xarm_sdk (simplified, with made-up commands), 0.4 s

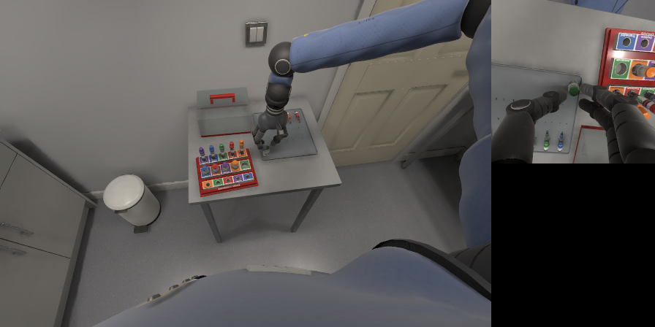R 677 -185 939, -1 4 -100, -7 100 4, 21, tips 0 -22 176, 15 21 178, -15 21 178. Base. Head -8 57. Camera 127 -16 1678, 53 -7 -84, -14 -99 0
arm.set_servo_cartesian([677.1, -185.1, 938.9, 177.4, -0.6, -175.9])
arm.set_gripper_position(115)
arm.move_thumb(0.0, -22.2, 176.3)
arm.move_index(15.2, 20.7, 177.8)
arm.move_middle(-15.2, 21.2, 178.2)
base.move(0.0, 0.0, 0.0)
head.move(-8.1, 57.3)

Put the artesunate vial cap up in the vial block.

arm.set_servo_cartesian([677.5, -185.6, 933.4, 177.4, -0.5, -175.9])
arm.set_gripper_position(116)
arm.move_thumb(0.0, -22.3, 176.3)
arm.move_index(15.2, 20.4, 177.8)
arm.move_middle(-15.2, 21.4, 178.1)
head.move(-8.1, 57.1)
